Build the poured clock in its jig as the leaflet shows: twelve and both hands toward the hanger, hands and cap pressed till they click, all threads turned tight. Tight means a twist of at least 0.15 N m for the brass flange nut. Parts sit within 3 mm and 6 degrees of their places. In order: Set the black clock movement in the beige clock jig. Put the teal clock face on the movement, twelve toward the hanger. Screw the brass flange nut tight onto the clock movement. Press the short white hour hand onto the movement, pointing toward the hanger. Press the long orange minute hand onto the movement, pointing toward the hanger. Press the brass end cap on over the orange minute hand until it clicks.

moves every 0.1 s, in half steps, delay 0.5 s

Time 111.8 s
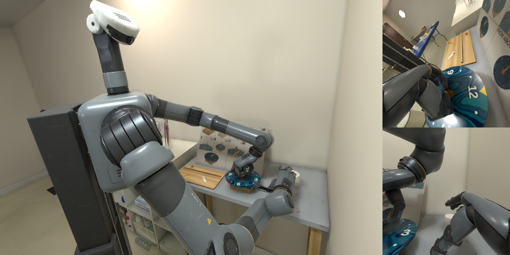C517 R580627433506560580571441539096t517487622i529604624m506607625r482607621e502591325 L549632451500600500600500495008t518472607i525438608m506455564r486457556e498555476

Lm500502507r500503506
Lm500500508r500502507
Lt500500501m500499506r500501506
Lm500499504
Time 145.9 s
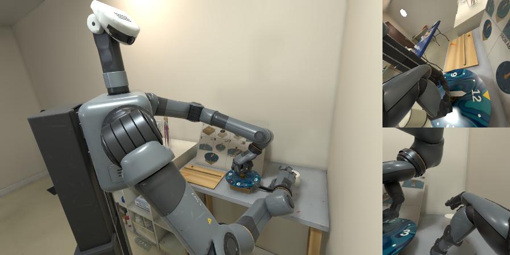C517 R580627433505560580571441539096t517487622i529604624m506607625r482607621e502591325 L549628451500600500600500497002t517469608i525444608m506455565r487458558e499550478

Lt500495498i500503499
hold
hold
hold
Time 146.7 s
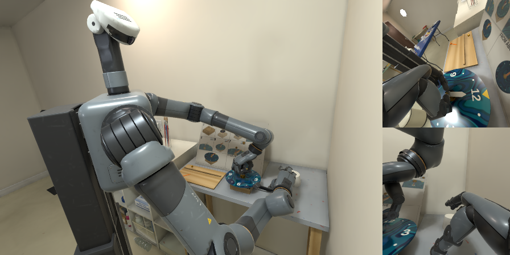C517 R580627433505560580571441539096t517487622i529604624m506607625r482607621e502591325 L549628451500600500600500497002t517468608i525444609m506455565r487458558e499550478

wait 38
L500502498500496500500t502494498i500504498
L500502498500492500500t502491496i499508496
L500504498500492500500t502488494i499510494
L500504500t502488494m500500499r500499499
L500506500t503487494i499512493
L500506500
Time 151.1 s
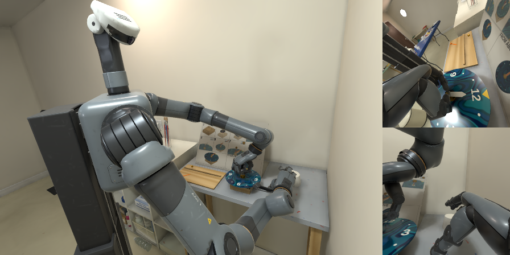C517 R580627433505560580571441539096t517487622i529604624m506607625r482607621e502591325 L549628451500600500600500498002t517468608i525444609m506455565r487458558e499550478

Lr500500499
hold
L500506500
hold
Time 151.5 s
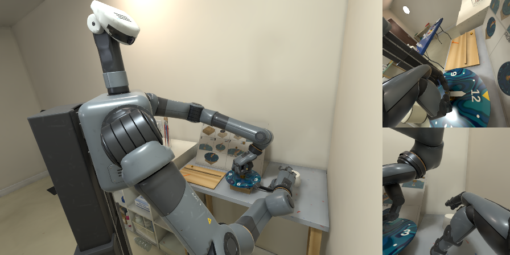C517 R580627433505560580571441539096t517487622i529604624m506607625r482607621e502591325 L549629450500600500600500502001t517468608i525444609m506455565r486457557e499550478

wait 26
L500506500500506500500
L500508500500512500500
L500512500500510502500
L500516500
L500518500
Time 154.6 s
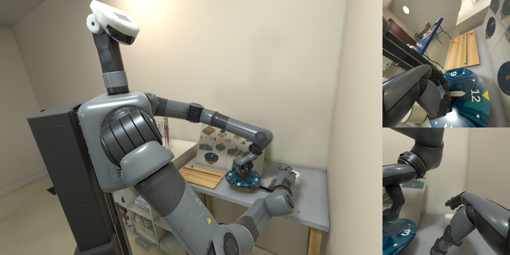C517 R580627433506560580571441539096t517487622i529604624m506607625r482607621e502591325 L549629450500600500600500502001t517468608i525444609m506456564r486457556e499550478

L500520500
hold
hold
L500512498
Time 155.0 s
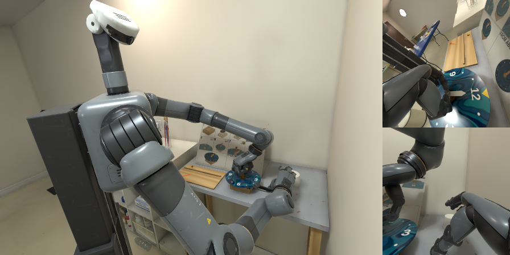C517 R580627433506560580571441539096t517487622i529604624m506607625r482607621e502591325 L549629450500600500600500496001t517468608i525444609m506456564r486457556e499551477

L500506500
L500500500
L500496498
L500496498
L500494498
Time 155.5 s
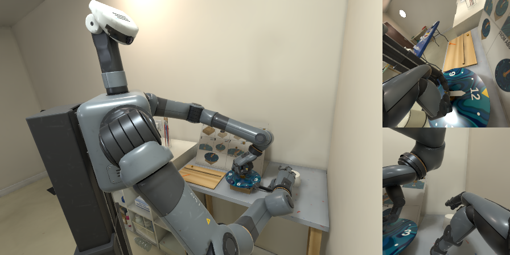C517 R580627433506560580571441539096t517487622i529604624m506607625r482607621e502591325 L549630451500600500600500496002t517468607i525444609m506456564r486457556e499551477

hold
hold
hold
hold
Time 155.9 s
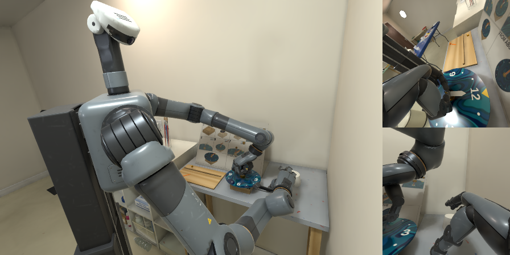C517 R581627433505560580571441539096t517487622i529604624m506607625r482607621e502591325 L549629450500600500600500496001t517467608i525444610m506456564r486457556e499551478

hold
hold
hold
hold
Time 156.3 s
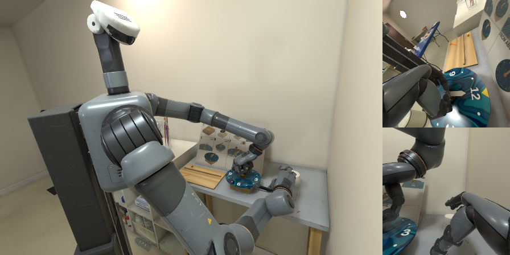C517 R581627433506560580571441539096t517487622i529604624m506607625r482607621e502591325 L549629450500600500600500496001t517468608i525444610m506456564r486457556e499550478

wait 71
L500500500
L500502500t501490495i499509495m500500499
Lt501497498i500503498m500500499
Lt500501500i500499500m500500501
Lt500502500m500500501
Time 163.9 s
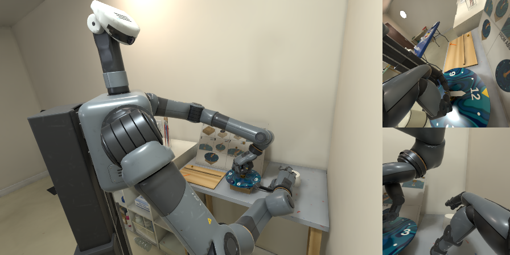C517 R581627433505560580571441539096t517487622i529604624m506607625r482607621e502591325 L549629450500600500600500496001t517468608i525444610m506456564r486457556e499550478

Lt500503500i500498500
Lt500503500i500497500
Lt500505500i501492500m500501504r500501504
Lt500502500m500500506r500501505
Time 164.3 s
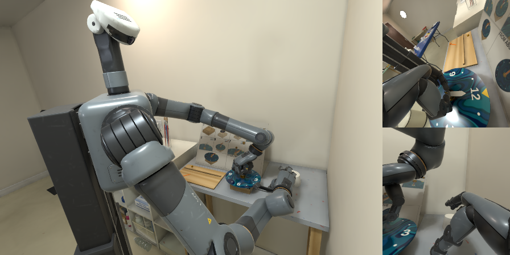C517 R580627433505560580571441539096t517487622i529604624m506607625r482607621e502591325 L549629450500600500600500496001t517468608i525444610m506456564r486457556e499551477

Li500496500m500500506r500501505
Lm500500506r500501505
Li500500499r500501505
Lm500500503r500501504
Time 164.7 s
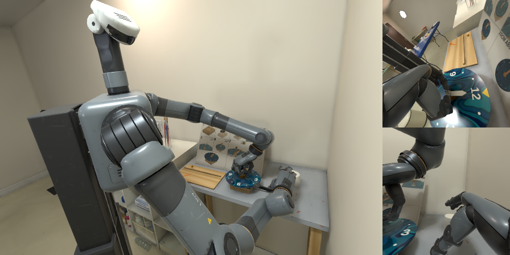C517 R580627433506560580571441539096t517487622i529604624m506607625r482607621e502591325 L549629450500600500600500496007t517471608i525440610m506456565r487458557e499551477

L500496500
L500478500
L496462502t500499499e497474520
L472464513500506498500e489460544
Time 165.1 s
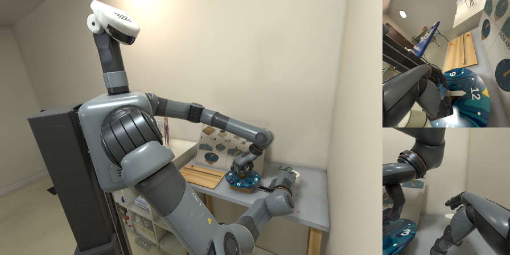C517 R580627433505560580571441539096t517487622i529604624m506607625r482607621e502591325 L549629450500600500600500496010t517472608i526436609m506456573r487459564e499551477

L443476524500514500500e472462561
L413490537500520500500e451472576
L392500546500524500500
L382506548500526502500
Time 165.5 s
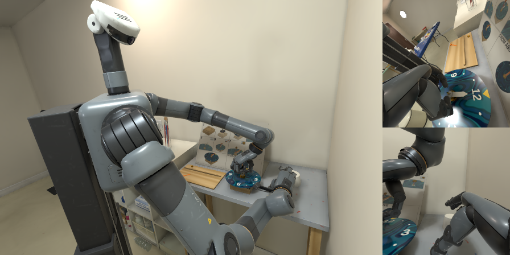C517 R581627433505560580571441539096t517487622i529604624m506607625r482607621e502591325 L549625450500600500600500496010t517472608i526436609m506456575r487460566e499548480

L382508548500528502500
L382514548500528502500
L384518548500528502500
L384524548500526502500
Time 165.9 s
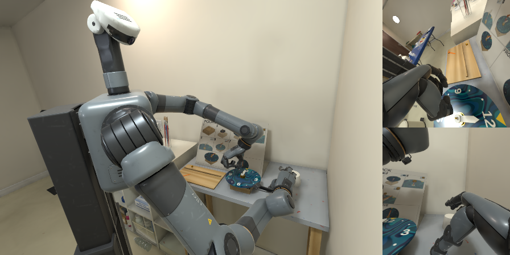C517 R581627433505560580571441539096t517487622i529604624m506607625r482607621e502591325 L532622458501600500598499482009t517471607i526436609m506456575r487460566e489541495

L386528548500524502500e423478535
L388534546502524500500
L390538544502524500500
L401536541500522500500
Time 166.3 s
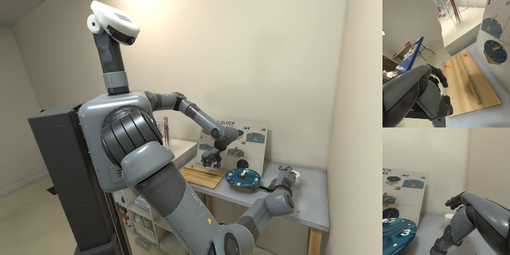C517 R580627433505560580571441539096t517487622i529604624m506607625r482607621e502591325 L506625468501600500592499462009t517471607i526436609m506456575r487460566e471537509

L413532535500520500500
L433528528500516500500
L453522518500512500500
L476512509502508502500
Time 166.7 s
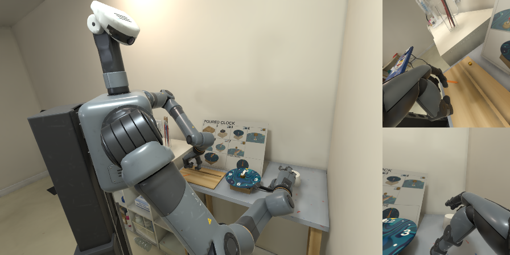C517 R580627433505560580571441539096t517487622i529604624m506607625r482607621e502591325 L482632479500600500584500446009t517471607i526436609m506456575r487460566e454534516

hold
L500500500500500500500
hold
L500500500
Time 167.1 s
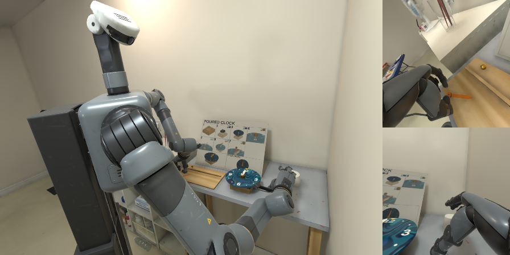C517 R580627433505560580571441539096t517487622i529604624m506607625r482607621e502591325 L467638485500600499576499435009t517471607i526436609m506456575r487460566e443532518

hold
hold
hold
hold
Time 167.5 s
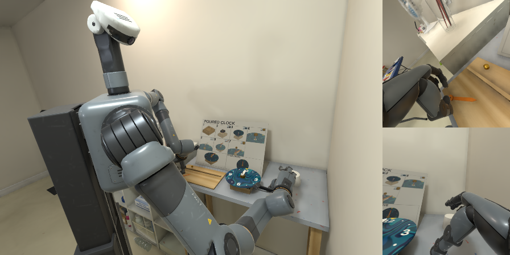C517 R581627433505560580571441539096t517487622i529604624m506607625r482607621e502591325 L466638485500600500575500434009t517471607i526436609m506456575r487460566e442533518

hold
hold
hold
hold
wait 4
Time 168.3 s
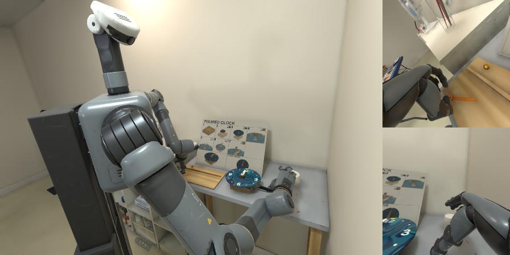C517 R580627433505560580571441539096t517487622i529604624m506607625r482607621e502591325 L466638485500600500575500434009t517471607i526436609m506456575r487460566e443533518

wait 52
L498514494
L496528490
L498530492
L500522496
hold
L498502500
Lt500498500i500502500
Lt500496500i499505500
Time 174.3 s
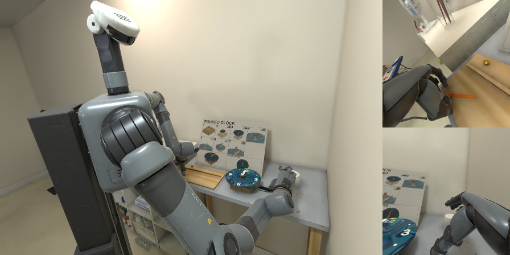C517 R580627433506560580571441539096t517487622i529604624m506607625r482607621e502591325 L465643484500600500575500434009t517471607i526436609m506456575r487460566e445536517

hold
Li499505500
Li499505500
Lt500498500i499505500
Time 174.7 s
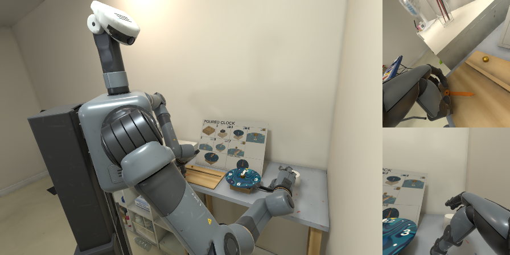C517 R580627433506560580571441539096t517487622i529604624m506607625r482607621e502591325 L465644484500600500575500434008t517471607i526436609m506456575r487460566e445537517

Lt500497500i499505500
Lt501499499i500501499
Lt501497498i500503497m500500497r500500497
hold
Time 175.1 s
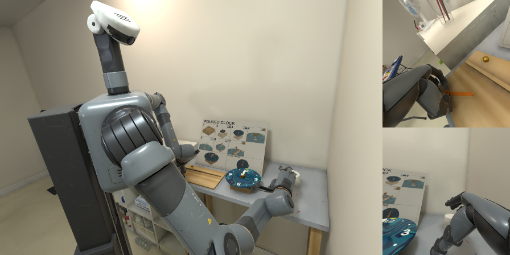C517 R580627433505560580571441539096t517487622i529604624m506607625r482607621e502591325 L465644484500600500575500434001t517467607i525443609m506456575r487460566e445537517

Lt501495498i500505498m500500497r500500497
Lm500500497r500500497
Lm500500497r500500497
Lm500500497r500500497
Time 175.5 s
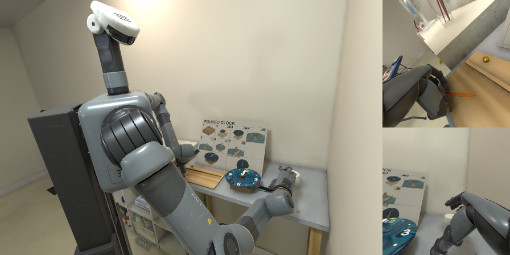C517 R580627433506560580571441539096t517487622i529604624m506607625r482607621e502591325 L465644484500600500575500434001t517468607i525444609m506456574r487460566e445537517

hold
Lm500500497r500499498
hold
hold
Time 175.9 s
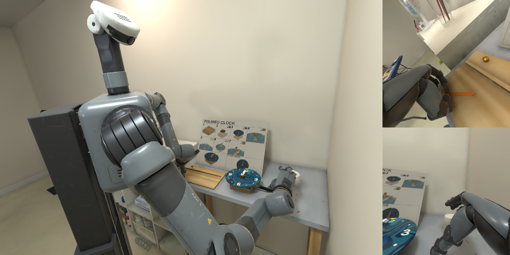C517 R580627433505560580571441539096t517487622i529604624m506607625r482607621e502591325 L465644484500600500575500434001t517468607i525444609m506456570r487460561e445537517

Lt500495499r500499499
hold
hold
hold
hold
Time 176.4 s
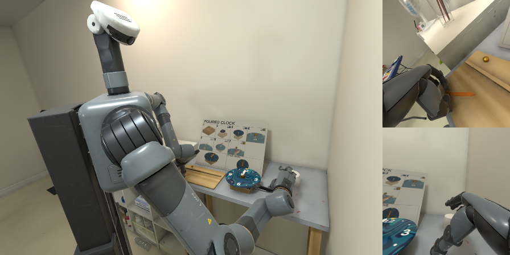C517 R580627433505560580571441539096t517487622i529604624m506607625r482607621e502591325 L465644484500600500575500434001t517468607i525444609m506456566r487459559e445537517

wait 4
L500480500
L504460498500498500500
L524454491500492500500
L551458480500486500500
L579460469500480500500
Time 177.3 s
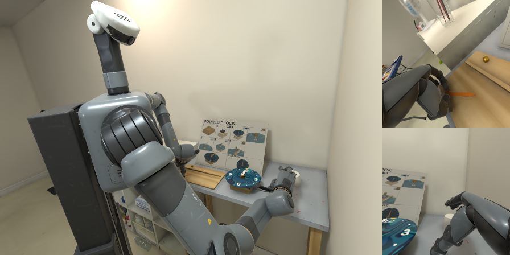C517 R580627433506560580571441539096t517487622i529604624m506607625r482607621e502591325 L465644484500600500575500434001t517468608i525444609m506456566r487458558e445537517

L601462461500474502500
L613464458500470502500
L614466456500470500500
L614468454500470500500e585510467
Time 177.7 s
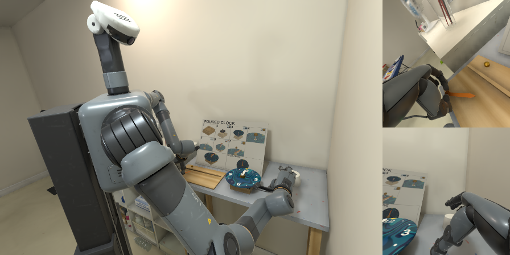C517 R580627433506560580571441539096t517487622i529604624m506607625r482607621e502591325 L469636482500600500578500438001t517468608i525444609m506456566r487458558e446533517

L614472454500470500500e585508461
L616480454498470500500
L616486454498470500500
L618490454500470500500
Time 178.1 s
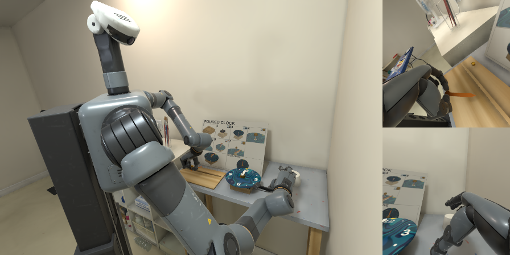C517 R581627433506560580571441539096t517487622i529604624m506607625r482607621e502591325 L491628474500600500589500454001t517468608i525444609m506456566r487458558e463536513

L614494456500472500500
L605498457500472498500
L593500463500474498500
L573506472500480498500
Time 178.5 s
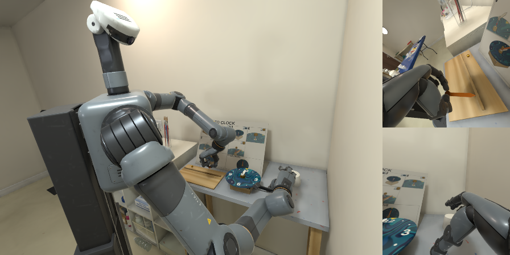C517 R580627433506560580571441539096t517487622i529604624m506607625r482607621e502591325 L516623464500600500597500476001t517468608i525444609m506456566r487458558e481539503

L551510484500486498500
L524508493500492498500
hold
L500502502
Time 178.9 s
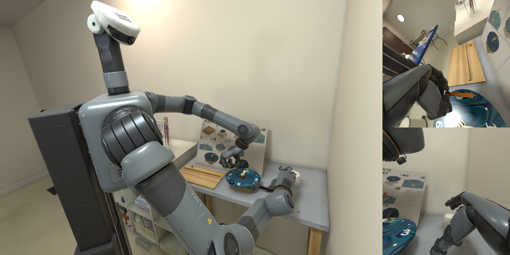C517 R581627433506560580571441539096t517487622i529604624m506607625r482607621e502591325 L540622454499600500600501497001t517468608i525444609m506456566r487458558e495544487

Lt502495497m500499499
hold
hold
hold
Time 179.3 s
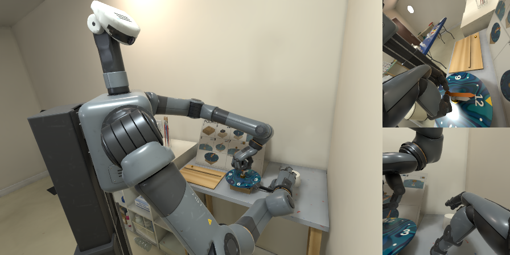C517 R581627433506560580571441539096t517487622i529604624m506607625r482607621e502591325 L549623450499600500600501507001t517468608i525444609m506456566r487458558e499546480

hold
hold
hold
hold
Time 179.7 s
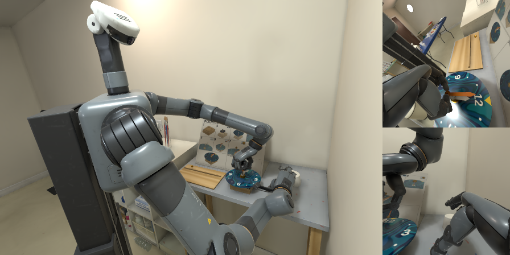C517 R580627433505560580571441539096t517487622i529604624m506607625r482607621e502591325 L549623451500600500600500506002t517468608i525444609m506455565r487458558e499546480

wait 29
L500502500
L498506502
L498506502
L500506500
hold
L500504500
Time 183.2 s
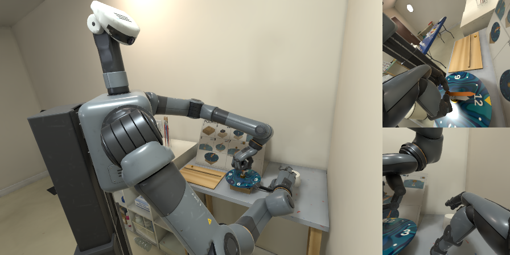C517 R580627433505560580571441539096t517487622i529604624m506607625r482607621e502591325 L549624451500600500600500506002t517468608i525444609m506455565r487458558e499546480

hold
L500502500
hold
L498500500
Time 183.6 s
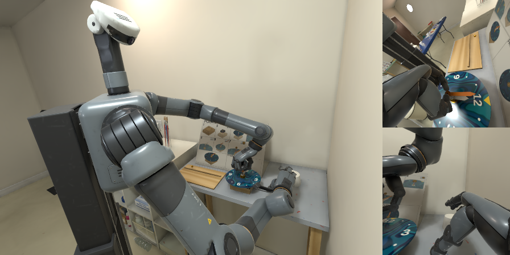C517 R580627433505560580571441539096t517487622i529604624m506607625r482607621e502591325 L549625451500600500600500506002t517468608i525444609m506455565r487458558e499547480

hold
L498500500
L500500498
hold
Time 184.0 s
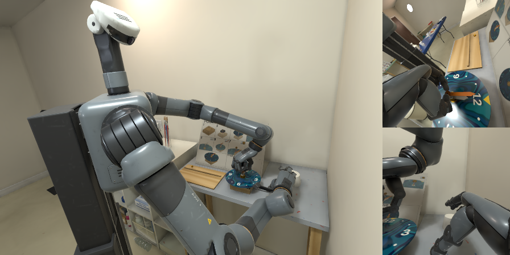C517 R580627433506560580571441539096t517487622i529604624m506607625r482607621e502591325 L549625451500600500600500506002t517468608i525444609m506455565r487458558e499547480

hold
L502500500
L502500502e500492500
L500500502
hold
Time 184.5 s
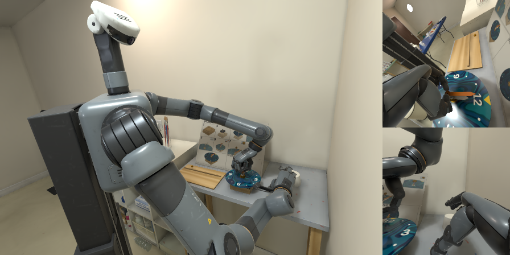C517 R580627433505560580571441539096t517487622i529604624m506607625r482607621e502591325 L549625451500600500600500506002t517468608i525444609m506455565r487458558e499547480

L498502500
hold
hold
hold
hold
